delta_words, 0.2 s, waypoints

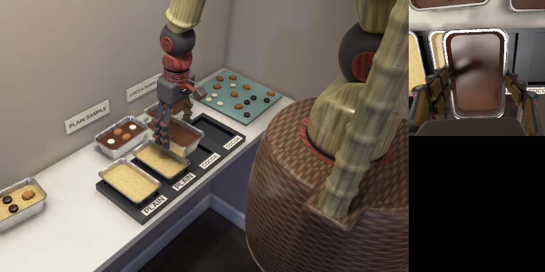R -36 683 828, -1 100 -1, 62 1 78, 85. Base. Camera 796, 4 64 77, 100 -7 0

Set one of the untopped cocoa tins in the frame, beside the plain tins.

R right 27 down 9 away 35 tipaway 1 open 1 B500500500
